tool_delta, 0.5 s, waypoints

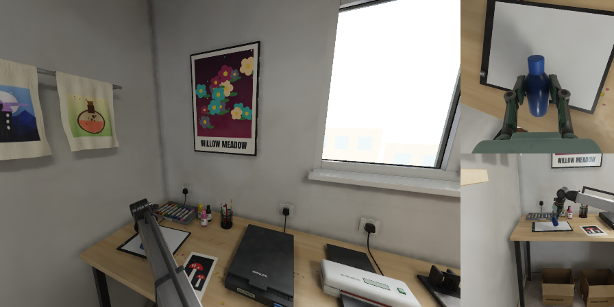R -425 577 716, -11 91 40, 99 14 -5, 39. Base. Camera 663, 0 19 98, 100 0 0

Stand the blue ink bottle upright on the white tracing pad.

R529497496503548487490 B500500500
